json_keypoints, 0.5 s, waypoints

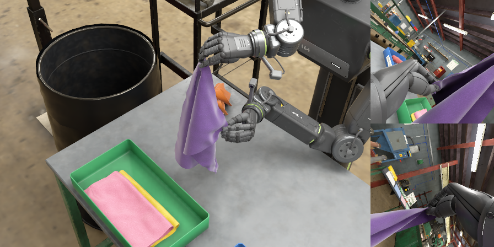R 599 -30 1275, 51 -64 -57, 76 3 65, 0, tips 11 34 105, 18 43 106, 3 40 106, -11 38 103, -23 40 92. L 566 23 1066, 95 -30 11, -28 -95 -15, 0, tips 12 -32 105, 17 -42 106, 3 -40 106, -10 -38 102, -23 -40 92. Base. Camera 1194 598 1975, -45 -53 -72, -75 66 -1
{"right": {"points": [537.7, 47.3, 1343.9, 591.7, -30.0, 1268.9, 606.9, -29.4, 1281.9], "thumb": [11.4, 33.5, 105.3], "index": [17.5, 43.5, 105.9], "middle": [2.8, 39.8, 106.0], "ring": [-10.7, 38.2, 102.6], "little": [-23.2, 40.0, 91.7]}, "left": {"points": [452.3, 58.8, 1052.6, 563.3, 13.7, 1064.5, 568.9, 32.7, 1067.5], "thumb": [12.5, -32.1, 104.9], "index": [16.9, -42.3, 105.5], "middle": [3.1, -39.8, 105.8], "ring": [-10.1, -37.8, 102.3], "little": [-22.7, -39.6, 91.9]}, "base": [0.0, 0.0, 0.000]}

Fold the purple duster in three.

{"right": {"points": [535.2, 19.6, 1342.0, 600.8, -38.0, 1258.9, 616.3, -36.1, 1272.5], "thumb": [14.3, 53.8, 97.1], "index": [16.4, 31.3, 100.8], "middle": [3.8, 32.9, 102.0], "ring": [-10.7, 38.6, 102.5], "little": [-23.3, 40.7, 91.7]}, "left": {"points": [469.6, 117.4, 1085.7, 575.2, 60.0, 1077.6, 582.9, 76.5, 1085.9], "thumb": [14.1, -51.2, 97.3], "index": [16.4, -31.8, 101.7], "middle": [3.9, -34.1, 103.0], "ring": [-10.5, -38.2, 102.2], "little": [-23.1, -40.4, 91.9]}}
